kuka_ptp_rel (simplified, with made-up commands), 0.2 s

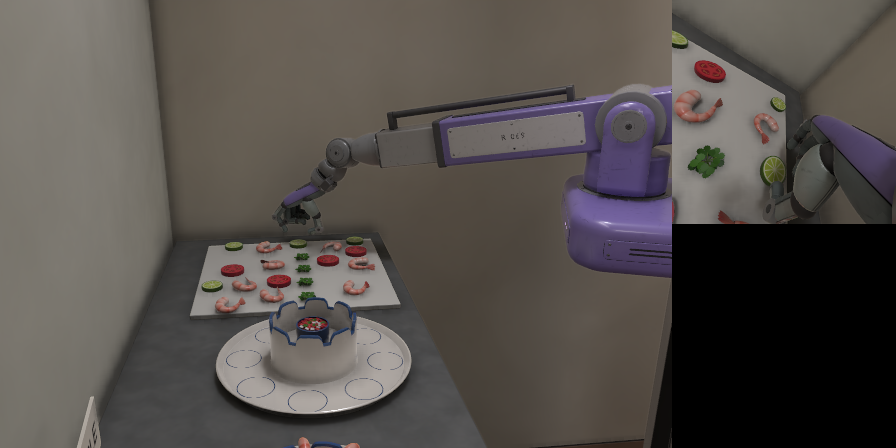R joints 12 79 114 10 -43 -17, 735 -102 41, 1 0 -100, 100 0 1, 28, tips 16 15 107, 16 80 107, 7 36 87, -8 31 79, -18 32 71. Torso joints 703. Base. Camera 244 1231 532, 27 -91 -31, -96 -28 -1

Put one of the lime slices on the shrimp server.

PTP_REL {A1 0.04, A2 -1.26, A3 4.1, A4 0.30, A5 1.23, A6 -0.41}
GRIP(28.2)
